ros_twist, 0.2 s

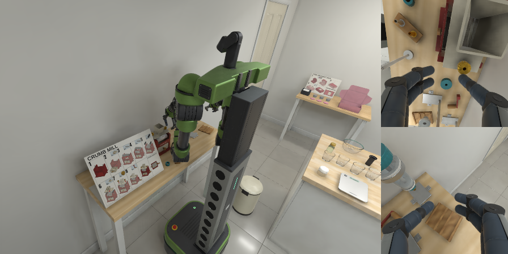R 372 -469 197, 49 -41 -77, -64 -77 -1, 36, tips 0 -27 145, 12 26 146, -12 26 146. L 419 -15 192, 1 -4 -100, 100 9 1, 42, tips 0 33 146, 12 -26 147, -12 -25 147. Base. Camera -432 884 981, 50 -68 -53, -76 -64 11

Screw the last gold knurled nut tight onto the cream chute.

right_twist: {linear: {x: -0.002, y: 0.001, z: 0.001}, angular: {x: 0.00, y: 0.00, z: 0.00}}
right_gripper: {position: 0.036}
right_thumb: {thumb_x: 0.000, thumb_y: 0.000, thumb_z: 0.000}
right_index: {index_x: 0.000, index_y: 0.000, index_z: 0.000}
right_middle: {middle_x: 0.000, middle_y: 0.000, middle_z: 0.000}
left_twist: {linear: {x: 0.000, y: 0.000, z: 0.000}, angular: {x: 0.00, y: 0.00, z: 0.00}}
left_gripper: {position: 0.035}
left_thumb: {thumb_x: 0.000, thumb_y: -0.019, thumb_z: -0.004}
left_index: {index_x: 0.000, index_y: 0.000, index_z: 0.000}
left_middle: {middle_x: 0.000, middle_y: 0.000, middle_z: 0.000}
cmd_vel: {linear: {x: 0.000, y: 0.000}, angular: {z: 0.00}}
